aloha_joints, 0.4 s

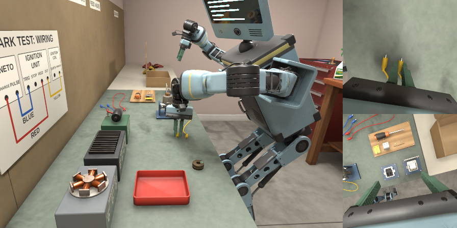R joints 156 81 -85 121 -78 108 -134, 404 -412 266, 30 -3 -95, -9 -100 0, 110. L joints 135 41 -111 111 88 -81 142, 494 212 13, 5 14 -99, 95 -30 0, 10. Torso joints 321. Base. Camera 647 1078 436, -13 -93 -35, -99 12 4
[2.353, 0.708, -1.939, 1.934, 1.544, -1.412, 2.478, 0.09, 2.730, 1.418, -1.475, 2.104, -1.360, 1.890, -2.340, 1.00, 0.321, 0.000, 0.000, 0.000]

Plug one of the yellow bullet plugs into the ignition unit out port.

[2.381, 0.716, -1.916, 1.943, 1.568, -1.437, 2.402, 0.00, 2.730, 1.418, -1.475, 2.104, -1.360, 1.890, -2.340, 1.00, 0.321, 0.000, 0.000, 0.000]
